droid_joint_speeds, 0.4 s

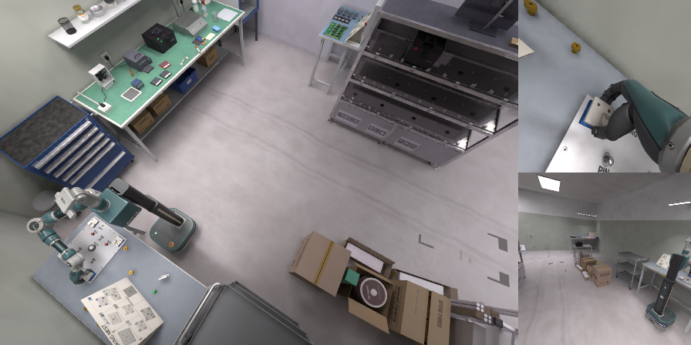R joints 86 30 -107 110 41 -73 94, 530 -9 903, -1 -1 -100, 100 0 -1, 53, tips 15 9 125, 24 77 125, 7 77 125, -10 42 56, -22 41 51. Torso joints 723. Base. Camera -134 1008 2585, -36 -21 -91, -52 85 1

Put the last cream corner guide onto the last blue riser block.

[-0.07, -0.02, -0.02, -0.04, -0.08, 0.03, 0.02, 0.60, 0.000, 0.000, 0.000, 0.000, 0.000, 0.000, -0.002, 0.002, 0.002, -0.002, 0.003, -0.003, 0.000, 0.000, 0.000, 0.000, 0.000, 0.000, 0.000]
